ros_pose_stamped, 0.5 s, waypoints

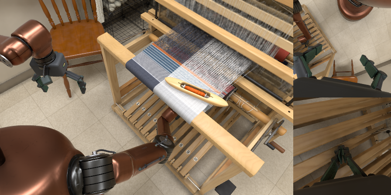R 801 -599 171, 54 -30 -79, 49 -66 57, 1. L 503 -58 823, 0 0 -100, 0 100 0, 138. Camera 64 -396 1470, 55 2 -84, 5 -100 1
right_pose: {position: {x: 0.8014, y: -0.5994, z: 0.1709}, orientation: {x: 0.886, y: 0.332, z: 0.210, w: 0.245}}
right_gripper: {position: 0.0015}
left_pose: {position: {x: 0.5034, y: -0.0584, z: 0.8225}, orientation: {x: 0.000, y: 1.000, z: -0.002, w: 0.001}}
left_gripper: {position: 0.1380}

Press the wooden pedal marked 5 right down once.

right_pose: {position: {x: 0.7983, y: -0.5974, z: 0.1478}, orientation: {x: 0.888, y: 0.333, z: 0.214, w: 0.234}}
right_gripper: {position: 0.0006}
left_pose: {position: {x: 0.5066, y: -0.0609, z: 0.8202}, orientation: {x: 0.000, y: 1.000, z: 0.000, w: -0.001}}
